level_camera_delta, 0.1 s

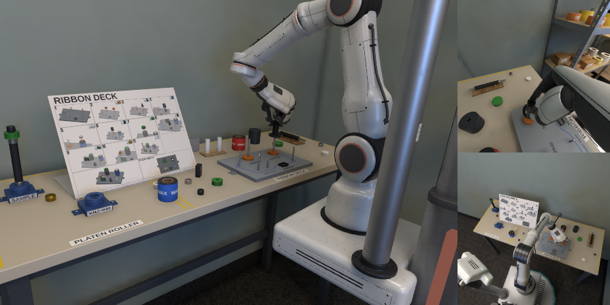R 202 305 1299, 4 88 47, 100 0 -9, 8, tips 21 46 176, 22 85 178, 10 64 89, -15 61 79, -31 60 72. Base. Camera 450, 2 32 95, 100 -5 0

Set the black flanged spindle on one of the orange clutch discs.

R499520500500500500492t502514496i502486496m500499500r500501500l501500500 B500500500
